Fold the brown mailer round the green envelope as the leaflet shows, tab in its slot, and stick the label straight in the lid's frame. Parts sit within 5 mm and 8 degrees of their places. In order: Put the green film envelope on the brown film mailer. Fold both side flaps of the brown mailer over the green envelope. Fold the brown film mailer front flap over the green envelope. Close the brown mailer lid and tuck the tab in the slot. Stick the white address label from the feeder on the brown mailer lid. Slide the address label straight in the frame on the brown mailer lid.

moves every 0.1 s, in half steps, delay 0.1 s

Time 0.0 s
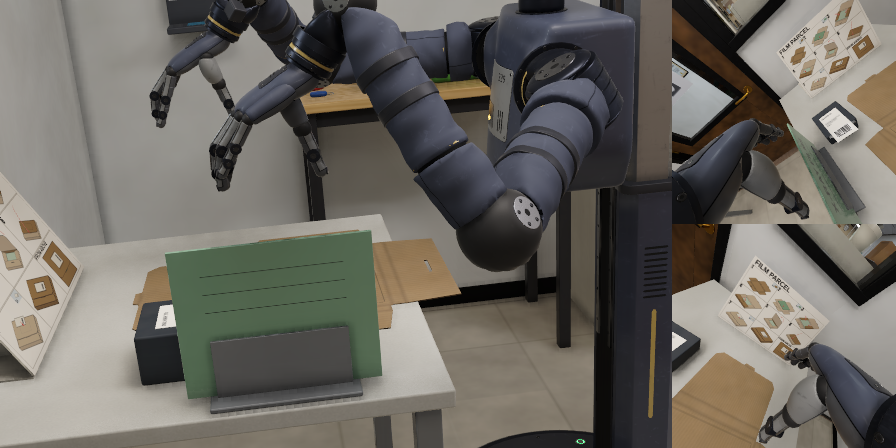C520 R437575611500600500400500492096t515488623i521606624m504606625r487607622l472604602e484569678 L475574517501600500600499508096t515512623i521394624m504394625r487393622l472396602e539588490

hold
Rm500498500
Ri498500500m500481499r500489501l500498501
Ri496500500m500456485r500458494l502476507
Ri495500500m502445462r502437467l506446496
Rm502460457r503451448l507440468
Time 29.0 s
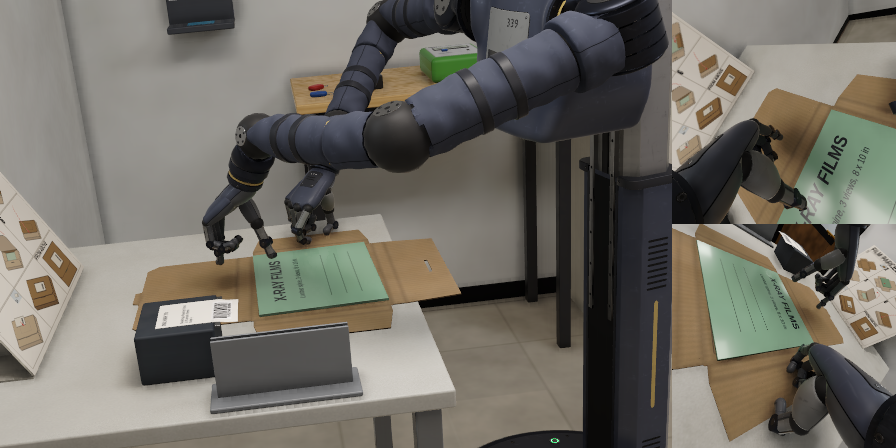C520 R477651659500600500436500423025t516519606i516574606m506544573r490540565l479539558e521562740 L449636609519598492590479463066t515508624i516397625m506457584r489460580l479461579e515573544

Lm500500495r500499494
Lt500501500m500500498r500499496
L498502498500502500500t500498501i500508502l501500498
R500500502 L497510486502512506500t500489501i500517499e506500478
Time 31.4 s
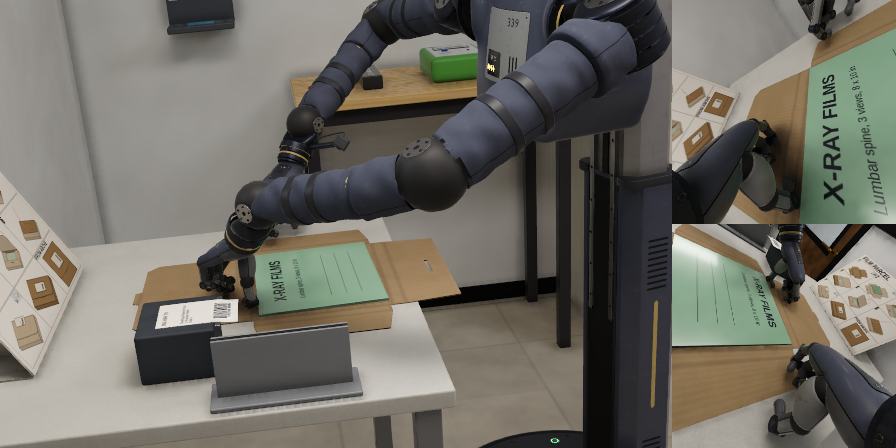C520 R461647662497600495443494418027t516518607i516576607m506544574r490540566l478539559e517562739 L445651593494600496565501424027t516482607i516424607m506456574r490460566l478461560e523583530

R492502501 L502524498i500499501
Lt499500500
hold
Lt500501500
hold
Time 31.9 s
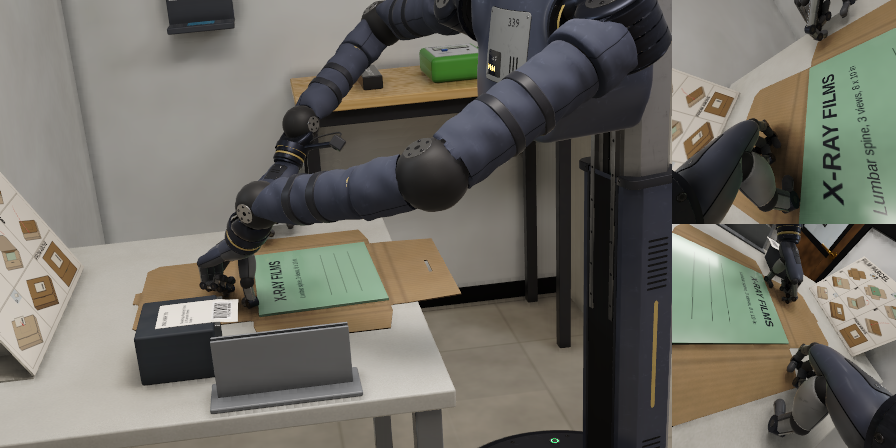C520 R459647662497600495444494418027t516518607i516576607m506544574r490540566l478539559e517562739 L445651593494600496566500424027t515482606i516424607m506456574r490460566l478461560e523583530

Li500499502
R494504500
Lt501501500
hold
Li499498502
hold
R496510500
R496524498 Li499498503
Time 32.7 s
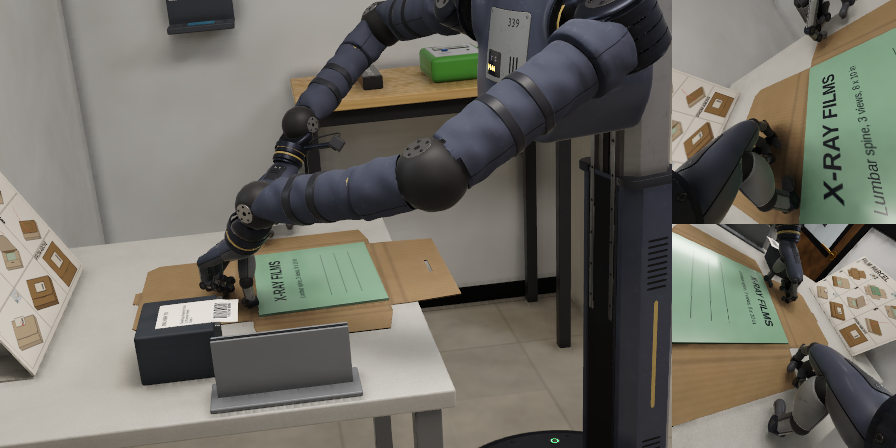C520 R459648662497600495444494418027t516518607i516576607m506544574r490540566l478539559e517563739 L445651593494600496565501424027t516482606i516424607m506456574r490460566l478461560e523583530

R497528494 Li499497503
R499516490
R499506488
R499506484 L502524498498500498500
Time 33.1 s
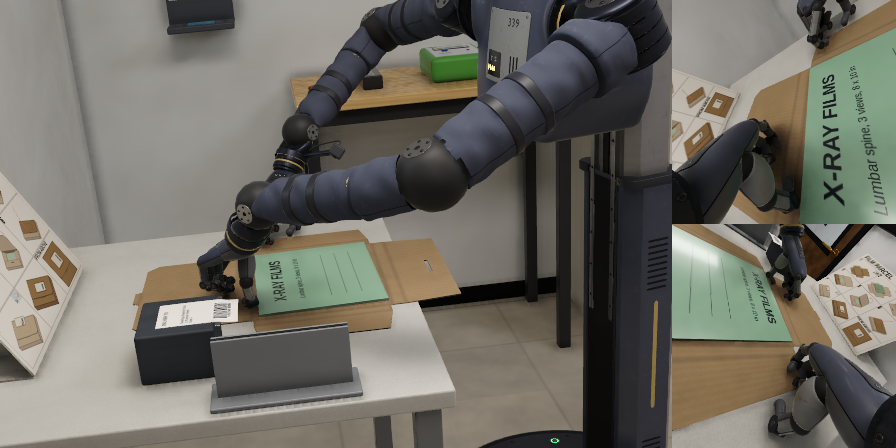C520 R459651661497600495444494418027t516518606i516576607m506544574r490540566l478539559e516566737 L445651593494600496565501424027t516483606i516424607m506456574r490460566l478461560e523583530

R499506486 Lt502501501
R499504490t502500500
R499500490 Li499496503
R497494490500500498500 Lt502501500
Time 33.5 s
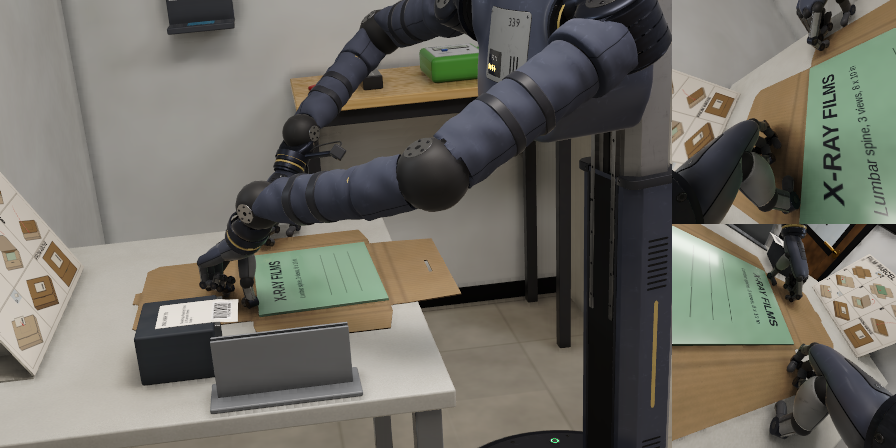C520 R459651660497600496444495418029t514517607i516576607m506544574r490540566l478539559e516566737 L445651593494600496565501424027t516483607i516425607m506456574r490460566l478461560e523583530

R497484490502500496500t504501499
R499476488t505502499 Li499495503
R499474484502502498500
R500472478504502496500t505503498
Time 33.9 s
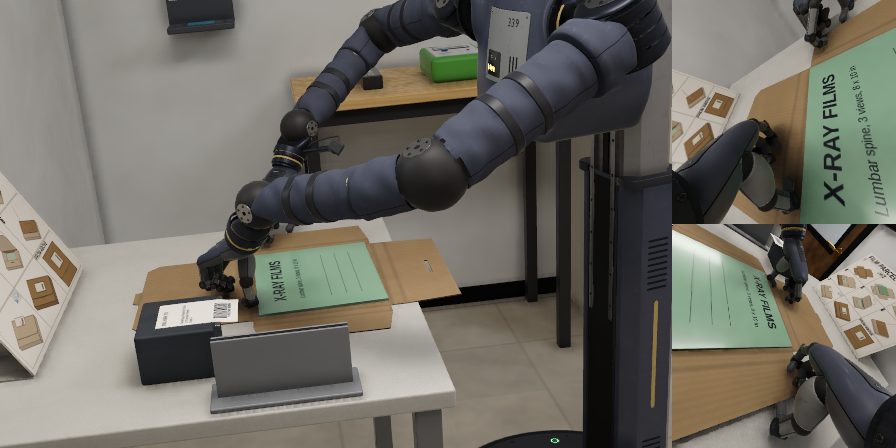C520 R459647659498600498444497417029t514516607i516576607m506544574r490540566l478539559e515565737 L445651593494600495565501424027t516483607i516425607m506456574r490460566l478461560e523583530

R498472472t506503498 Li499494503
R499474466498500500500
R500486476494494502500
R502508502492486501500t506504498 Lt503500500i499493503
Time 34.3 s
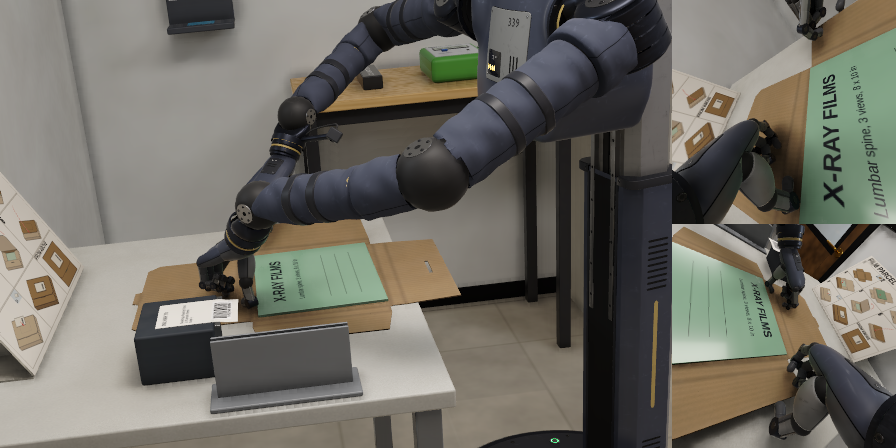C520 R460642656499600500444499417029t515516607i516576607m506544574r490540566l478539559e515565737 L445651593493600495565501424027t515483607i516425607m506456574r490460566l478461560e524583530

R502530524490478503500
R500542528490474503500
R501542518490472505500t502500499
R500530496492470505500t497498501
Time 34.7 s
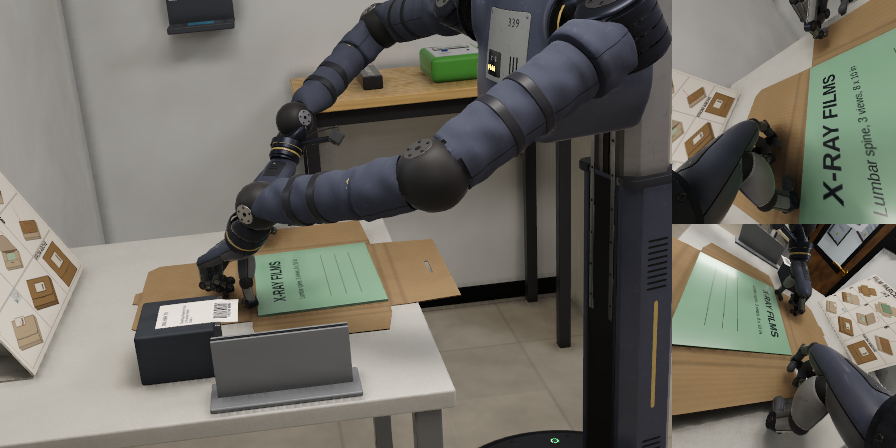C520 R460647659497600492460491409025t521520605i516576607m506544574r490540566l478539559e516565737 L445651593493600496565501424027t516482606i516424607m506456574r490460566l478461560e524583530

R504516474496468502500t496497501 Lt503501500i498493503
R507496460498466500500t496497501
R507478458500466500500
R505466458500472500500t498499500
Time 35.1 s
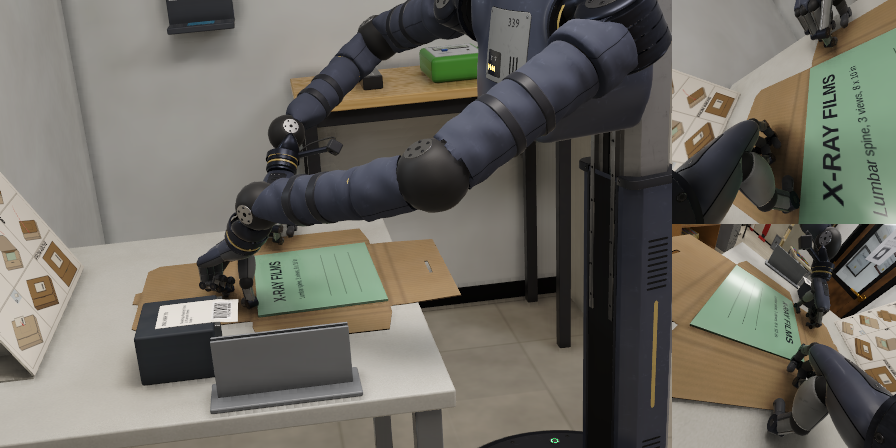C520 R462648653498599488484488402028t516517606i516576607m506544574r490540566l478539559e513570734 L445651593493600496565501424027t516482606i516424607m506456574r490460566l478461560e524583530

R503462458500478500500t499500500 Lt504501500
R504466454500486498500t501500500 Li499492503
R504474452500492498500t501502500
R504486450t501504499i500496499m500500499r500500499 Li498492504
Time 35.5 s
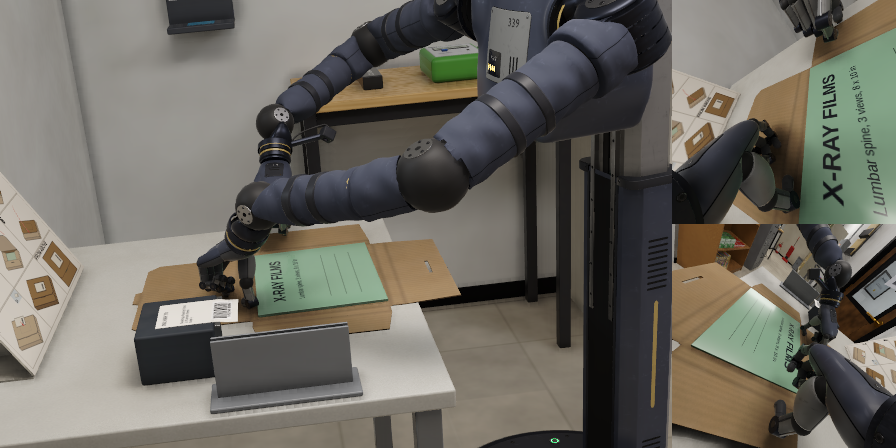C520 R464640643500599488499488401028t516517607i516576607m506544574r490540566l478539559e509573730 L445651593493600496565501424027t516482606i516424607m506456574r490460566l478461560e524583530

R504496450502500500500t501505500i501495501m500499500r499500500 Lt503502501
R502508452506500500500t500504499i500496499m500500499r500500499
R501520458508500499500t500498501i500500501m500500501r501500500
R501530466512500499500t500501500i500497500r500500501
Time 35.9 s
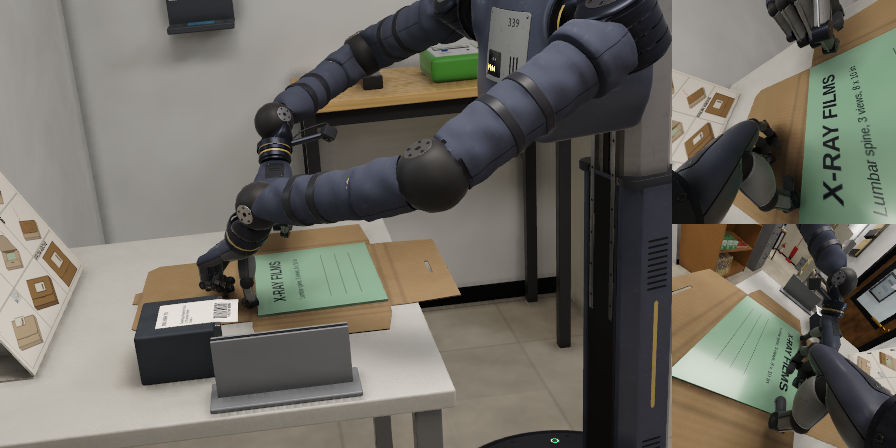C520 R465639634499600490500490400021t517522606i517572607m506543574r490540566l478539559e505576726 L445651593493600496565501424027t516482606i516424607m506456574r490460566l478461560e524583530

R500534474514500499500t500502501i500496501r500500501
R499536482516500499500t501504500i501495500 Li498491503
R497536488516500501500t501504500 L502520500t502502500
R497532492514500501500t500501499i500498499m500500499 L504510500
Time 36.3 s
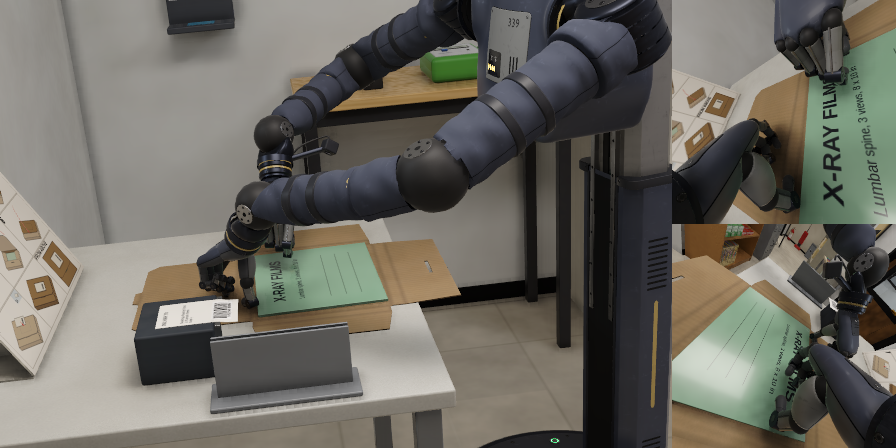C520 R466647628500600503500503400017t517524607i517568608m506543575r490540566l478539559e500582718 L445651593493600496565501424027t516482607i516424607m506456574r490460566l478461560e524583530

R498526494512500499500t500499500i500499500m500500499 L504494498e497488492
R500516496510500499500t500500499i500498500 L504472496
R502516502508500501500t500505499i500497501m500500498r500500498l501500499 L511458485500498500500t498499500i499498501
R502516504506500500500t501510497i501494499m500500497r500500497l501500497 L535472459504496498500i501506498
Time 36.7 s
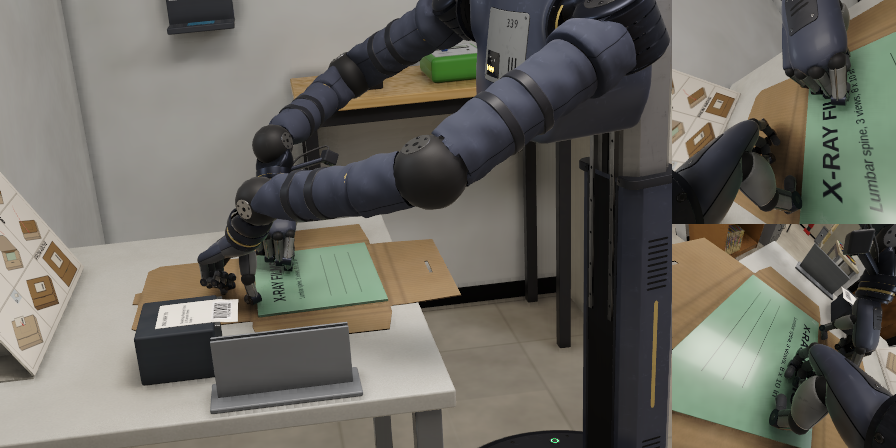C520 R466650627500600510499510400014t517525606i518563605m506543573r490540566l478539559e498584715 L446647592494600495565500424033t518484607i515416610m506456574r490460566l478461560e524580525

Rt500500501i499504504m500500499r500500499l501500500 L558496432504496498500i501508497
Rt500497501i499506504m500500502r500500501l500500502 L566508423506496498500
Rt500496502i498508505r500500502l500500502 L568510423506494498500e569498419
Ri498508506m500500502 L566510423506494497500i500501500e570492425
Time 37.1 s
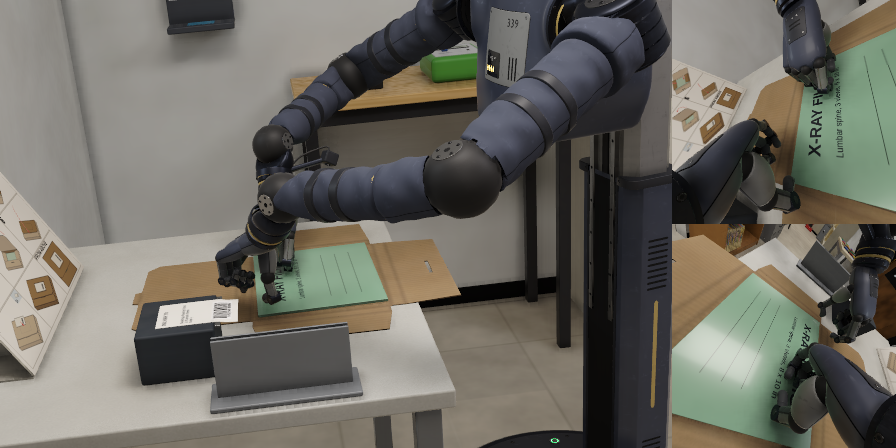C520 R465650626500599511499511401010t517528606i518562604m506543572r490540565l479539559e498584714 L457645579494600498568503426028t516483607i516423608m506456574r490460566l478461560e533580512

Ri498509506 L567510421506496497500e574492434
Ri498509506 L567512421506496498500
R502516504i498510506 L558510430504496498500
Ri498511507 L531506462
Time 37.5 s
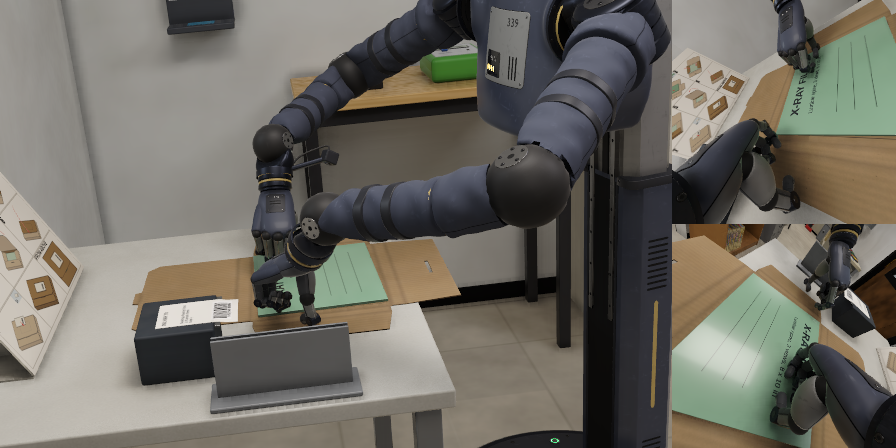C520 R466650627500599511499511401012t517527607i518564605m506543574r490540566l479539559e498583715 L472647562495600503571505429028t516483607i516424608m506456574r490460566l478461560e550579496

L507502491
Ri497512507 L496502502500500498500
Ri497512507 L496502500
Ri497513507 L498506498
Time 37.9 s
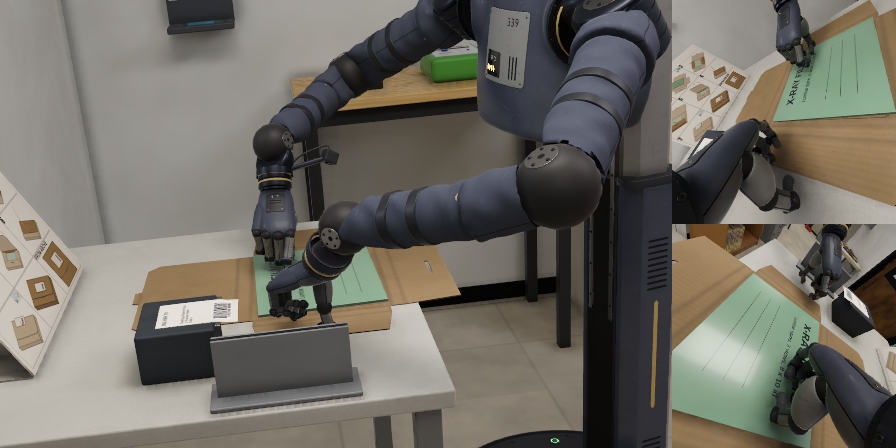C520 R466650627500599510499510401012t517527607i518564606m506543574r490540566l479539559e498583715 L477648558496600504571505430028t516483607i516424608m506456574r490460566l478461560e555578493

Ri497514507 L496518498
L494528502
Ri497515507 L495520508
L495510512
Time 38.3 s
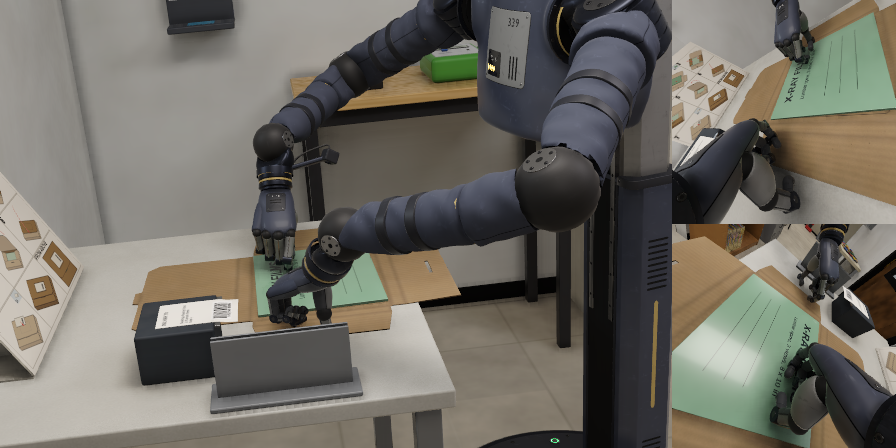C520 R466650627500599510499510401012t517527607i518565606m506543574r490540566l479539559e498583715 L476651558496600504571505430028t516483607i516424608m506456574r490460566l478461560e555580494

Ri497516507 L497504514
L497504512
Ri497516507 L495504512
Ri497517507 L495502512
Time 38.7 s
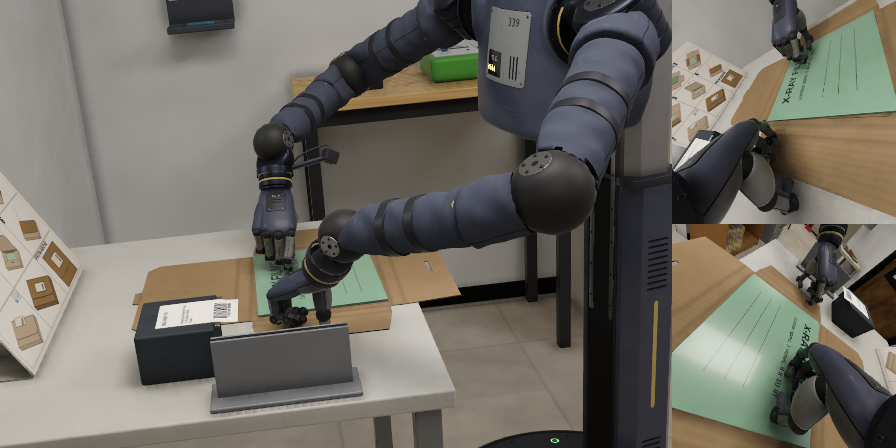C520 R466650627500599510499510401012t517527607i518565607m506543574r490540566l479539559e498583715 L476651559496600503571505430029t514484607i516424608m506456574r490460566l478461560e554580495

L495496512t502498499
L495490512500500498500t503497499
Ri497517506 L495482512498500498500t504497498
L495478516498500498500t505496498
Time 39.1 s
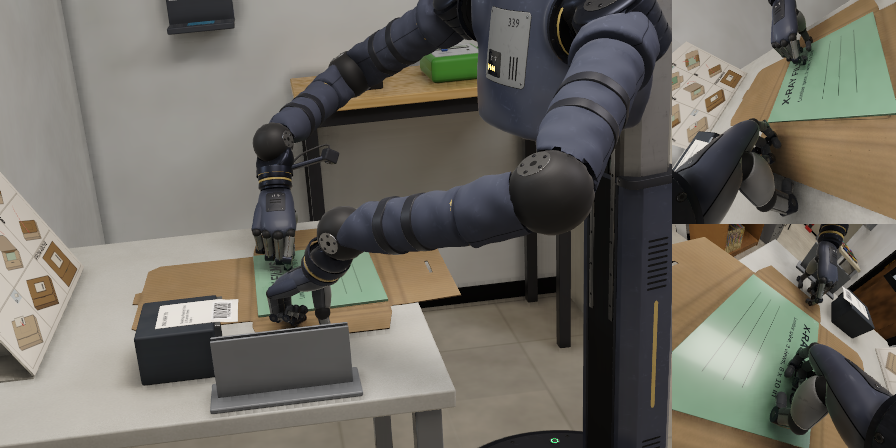C520 R466649627500599510499510401013t517527607i517566607m506543574r490540566l479539559e498583715 L476650560497600502571504430030t513485608i516424608m506456574r490460566l478461560e553580495

L494476520498500496500
Ri497516506 L494474524t505496497
Ri497515506 L494474530500500498500t506495497
L493476532
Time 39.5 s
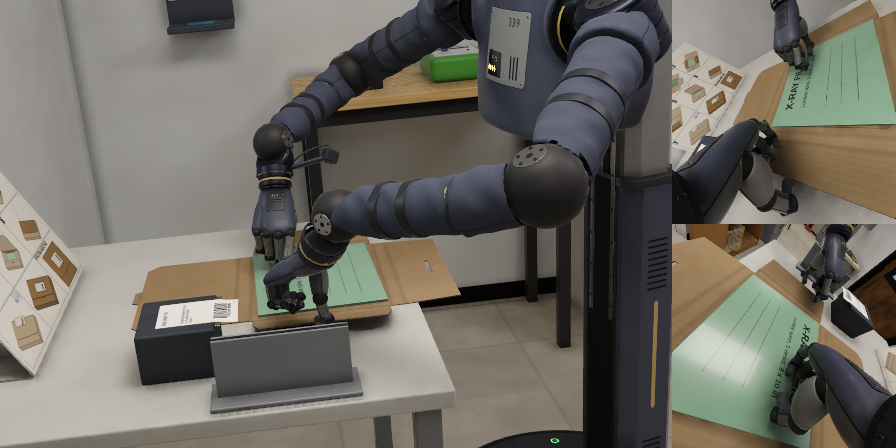C520 R466649627499599510499510401014t517527607i517568608m506543574r490540566l479539559e498583715 L476645561499600500571501430029t514484608i516424608m506456574r490460566l478461560e552578495

Ri497514506 L496484530504502500500t506495497e488492503
L497500514506508502500
Ri497513506 L503524484508516505500t504498498
Ri497512506 L507544466509524507500t503500499
